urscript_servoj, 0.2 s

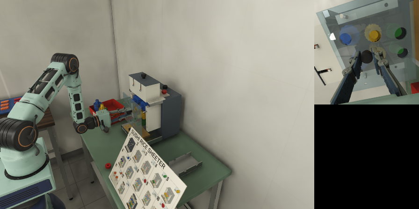R joints -42 59 1 124 -137 92 91, 561 235 210, 100 -1 -1, -1 0 -100, 26. Torso joints 433. Base. Camera 137 -758 841, 47 74 -48, 84 -54 0
servoj([-0.7386, 1.0292, 0.0180, 2.1563, -2.3880, 1.6059, 1.5927])
rq_move(207)
set_torso([0.433])
set_base([0.000, 0.000, 0.0000])

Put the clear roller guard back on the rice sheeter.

servoj([-0.7339, 1.0362, 0.0099, 2.1418, -2.3955, 1.6057, 1.5925])
rq_move(255)
